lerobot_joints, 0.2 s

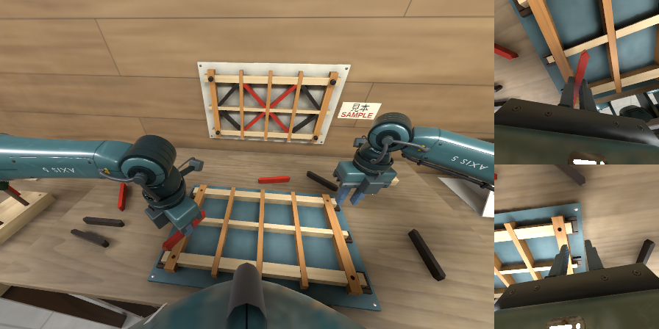R joints 84 65 -81 118 -91 94 53, 397 -274 77, 0 0 -100, 0 -100 0, 30. L joints 98 47 -97 134 -89 85 -132, 316 145 76, 2 0 -100, -62 -78 -1, 11. Torso joints 324. Base. Head 0 40. Camera 114 0 441, 77 0 -64, 0 -100 0
{"right_j1.pos": 83.6, "right_j2.pos": 64.6, "right_j3.pos": -81.2, "right_j4.pos": 117.8, "right_j5.pos": -91.1, "right_j6.pos": 94.0, "right_j7.pos": 52.7, "right_grip.pos": 28, "left_j1.pos": 97.5, "left_j2.pos": 47.3, "left_j3.pos": -96.6, "left_j4.pos": 134.3, "left_j5.pos": -88.5, "left_j6.pos": 85.3, "left_j7.pos": -132.0, "left_grip.pos": 10, "t1.pos": 323.5, "forward.pos": 0.0, "left.pos": 0.0, "turn_left.pos": 0.0, "pan.pos": -0.1, "tilt.pos": 40.0}

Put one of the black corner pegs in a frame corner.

{"right_j1.pos": 84.1, "right_j2.pos": 64.6, "right_j3.pos": -81.1, "right_j4.pos": 107.9, "right_j5.pos": -91.4, "right_j6.pos": 94.2, "right_j7.pos": 37.3, "right_grip.pos": 28, "left_j1.pos": 97.3, "left_j2.pos": 36.1, "left_j3.pos": -96.2, "left_j4.pos": 131.3, "left_j5.pos": -88.7, "left_j6.pos": 83.5, "left_j7.pos": -128.7, "left_grip.pos": 0, "t1.pos": 323.1, "forward.pos": 0.0, "left.pos": 0.0, "turn_left.pos": 0.0, "pan.pos": -0.2, "tilt.pos": 39.9}
